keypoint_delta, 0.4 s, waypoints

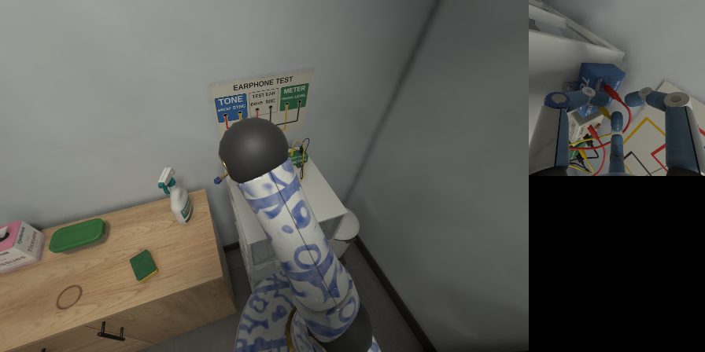R -109 616 620, -17 65 74, -9 -76 64, 25, tips 0 -20 133, 18 10 132, -18 10 132. Base. Head -9 48. Camera 693, 0 74 67, 100 0 0

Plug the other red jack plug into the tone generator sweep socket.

R507482473499500499499500499t500500500i500500500m500500500 B500500500 E499500
